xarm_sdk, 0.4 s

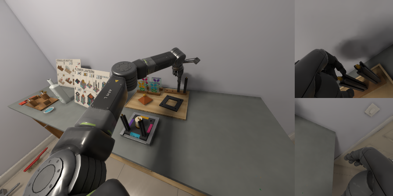R 418 -128 402, 0 0 -100, 100 0 0, 96, tips 15 -12 123, 21 106 124, 4 106 125, -13 107 122, -28 104 102. L 735 366 126, 0 0 -100, -93 -37 0, 20, tips 15 -22 124, 15 -71 125, 6 -43 74, -10 -41 66, -21 -39 60. Base. Head 44 31. Camera 145 63 492, 51 59 -62, 69 -72 -12
right.set_servo_cartesian([417.8, -128.0, 402.0, 180.0, 0.1, 90.0])
right.set_gripper_position(850)
right.move_thumb(15.0, -12.0, 123.1)
right.move_index(21.1, 105.6, 124.2)
right.move_middle(4.0, 106.3, 125.3)
right.move_ring(-12.5, 106.7, 121.6)
right.move_little(-28.1, 104.4, 102.2)
left.set_servo_cartesian([735.4, 365.9, 126.1, -180.0, 0.1, -68.4])
left.set_gripper_position(180)
left.move_thumb(14.9, -22.0, 124.2)
left.move_index(15.4, -71.4, 125.0)
left.move_middle(6.2, -43.2, 73.7)
left.move_ring(-9.7, -40.7, 65.5)
left.move_little(-21.1, -38.8, 59.8)
base.move(0.0, 0.0, 0.0)
head.move(44.1, 31.4)

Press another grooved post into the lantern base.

right.set_servo_cartesian([417.6, -128.1, 402.1, 180.0, 0.1, 90.0])
right.move_thumb(14.9, -12.0, 123.1)
left.set_servo_cartesian([735.7, 365.8, 126.2, -179.9, 0.0, -68.4])
left.set_gripper_position(124)
left.move_thumb(14.9, -27.0, 124.2)
left.move_index(14.4, -68.4, 125.0)
left.move_middle(5.9, -43.3, 73.2)
left.move_ring(-9.8, -40.6, 64.8)
left.move_little(-20.9, -38.7, 59.9)
